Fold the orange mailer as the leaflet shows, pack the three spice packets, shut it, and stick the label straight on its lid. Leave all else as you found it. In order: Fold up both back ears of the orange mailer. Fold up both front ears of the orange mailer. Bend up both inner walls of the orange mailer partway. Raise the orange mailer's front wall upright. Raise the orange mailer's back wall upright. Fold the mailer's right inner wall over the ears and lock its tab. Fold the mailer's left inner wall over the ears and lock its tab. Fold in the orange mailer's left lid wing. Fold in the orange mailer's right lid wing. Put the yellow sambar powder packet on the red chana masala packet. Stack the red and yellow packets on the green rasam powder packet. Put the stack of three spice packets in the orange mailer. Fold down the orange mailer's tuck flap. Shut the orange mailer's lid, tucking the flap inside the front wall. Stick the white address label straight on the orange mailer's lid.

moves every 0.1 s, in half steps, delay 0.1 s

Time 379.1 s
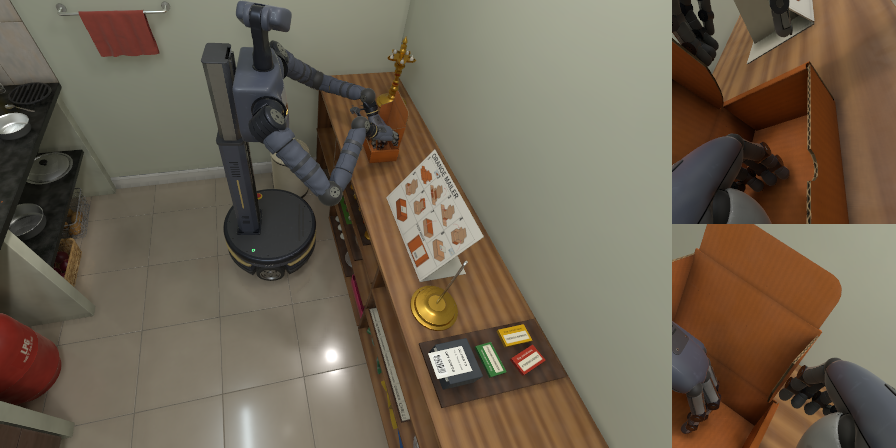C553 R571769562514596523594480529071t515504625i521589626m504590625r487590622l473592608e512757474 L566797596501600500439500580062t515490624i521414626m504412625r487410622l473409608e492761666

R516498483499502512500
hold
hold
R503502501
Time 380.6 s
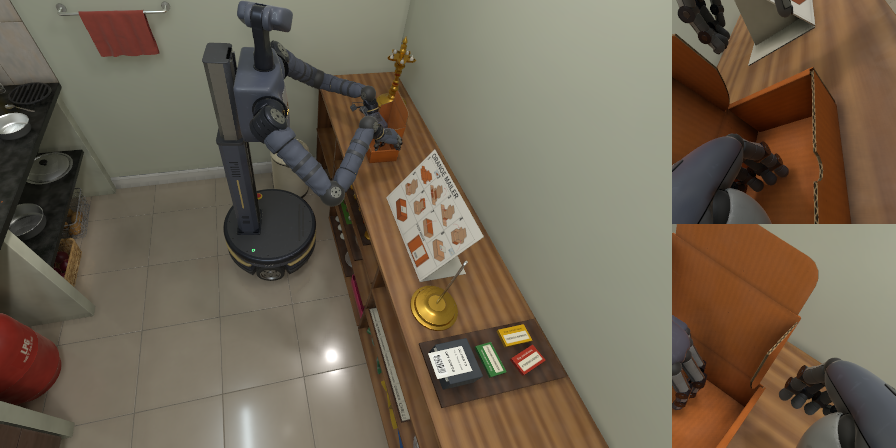C553 R570766552507598519593487535070t515504625i521589626m504590625r487590622l473592608e511753467 L565786596500600500440500580068t515494624i521411626m504411625r487410622l473409608e495757667

R466474452494484496500 L467408509
R467478454493484499500 L449420518
R469478453493484499500 L433434523
R468476451492484497500 L426442527
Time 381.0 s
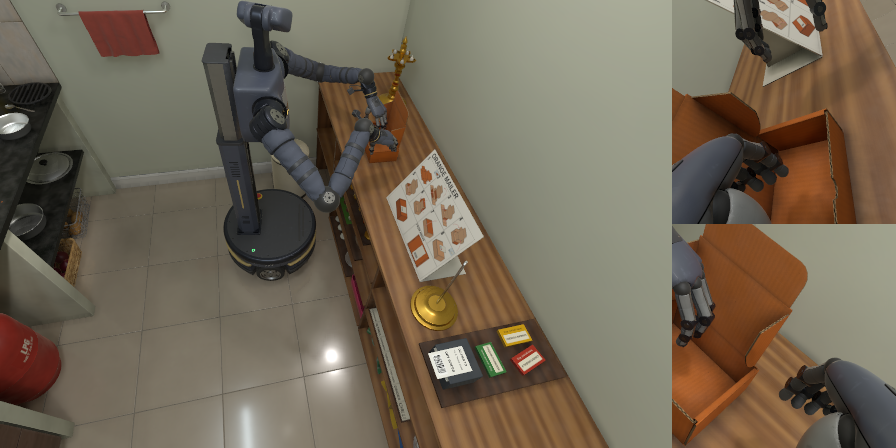C553 R564761543506599516588487545070t515504625i521589626m504590625r487590622l473592608e505747456 L557770599501600500440500580069t515495624i521411626m504410625r487410622l473409608e493751674

R466476452492484497500 L433444537497492499500e459468553
R468478451493484499500 L447446546496482497500
R469478453493484499500 L471454550494474496500
R469476453492484497500 L489464547493470495500
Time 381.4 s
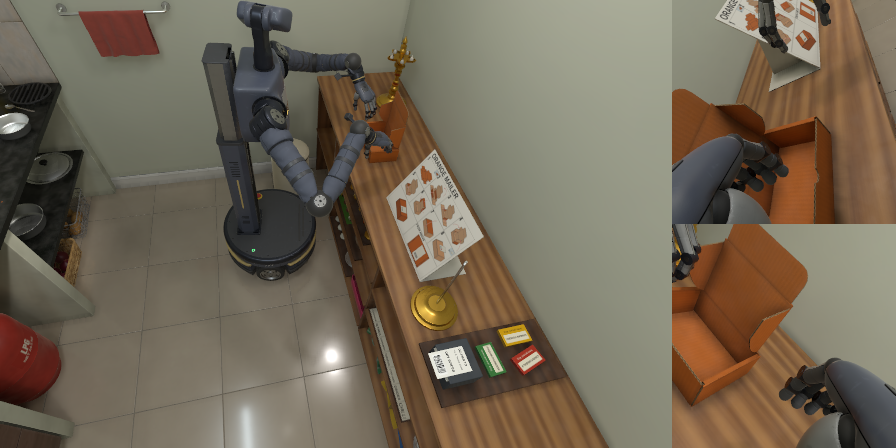C553 R556756532507599511582488556070t515504625i521589626m504590625r487590622l473592608e498741446 L544758607503600499433503574069t515495624i521411626m504410625r487410622l473409608e484745685

R468478451493484499500 L500468547492468493500
R469480455495486498500 L501470544493470495500
R483486473497490499500 L500482529496482497500
L500494509499494498500
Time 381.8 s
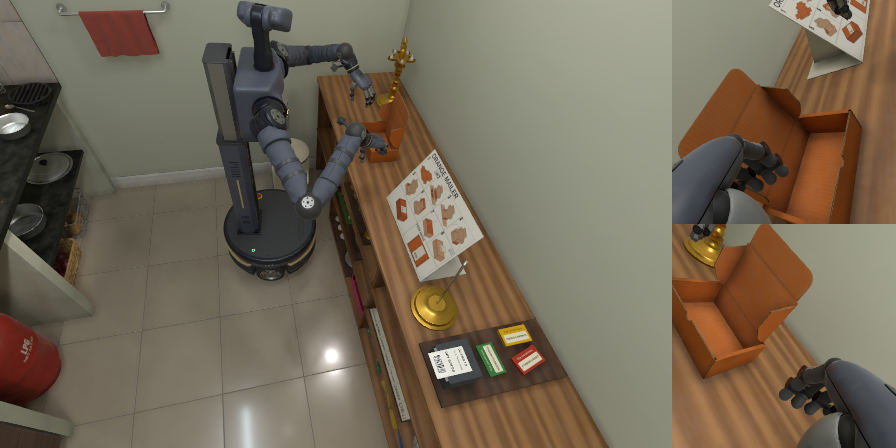C553 R550751522508599507575489565070t515504625i521589626m504590625r487590622l473592608e490734438 L544751617508600494419510557069t515495624i521411626m504410625r487410622l473409608e476741690

R502500499
L502502499
hold
hold
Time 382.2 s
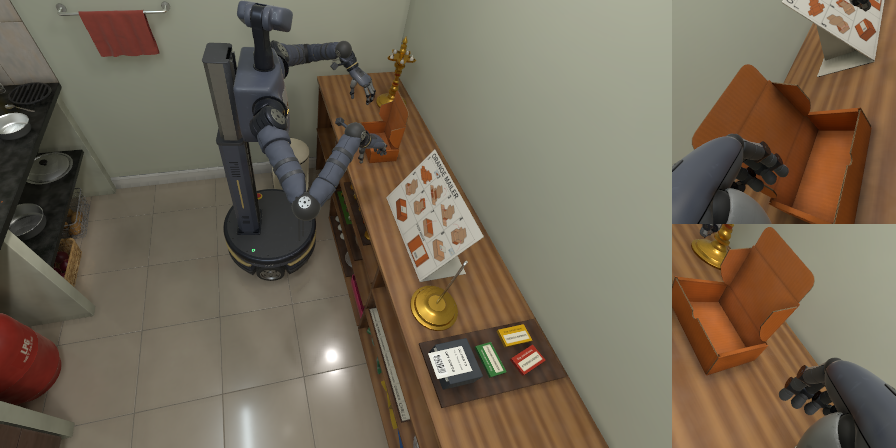C553 R550751522507599507574490566070t515504625i521589626m504590625r487590622l473592608e490734438 L544751617509599494418510557069t515495624i521411626m504410625r487410622l473409608e476741691

R498500501
R497498499 L497498499
hold
hold
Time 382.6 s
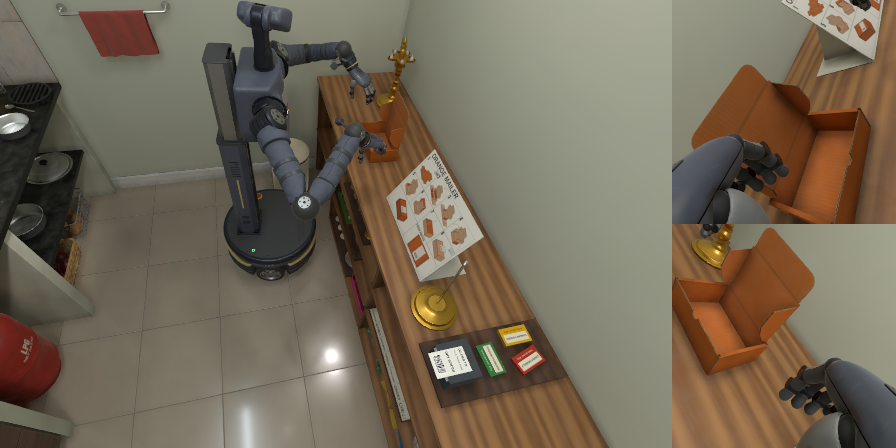C553 R549750522507599507574490566070t515504625i521589626m504590625r487590622l473592608e490734438 L544750617509599494418510557069t515495624i521411626m504410625r487410622l473409608e476741691

hold
hold
B500500499
B499500495
B496500487
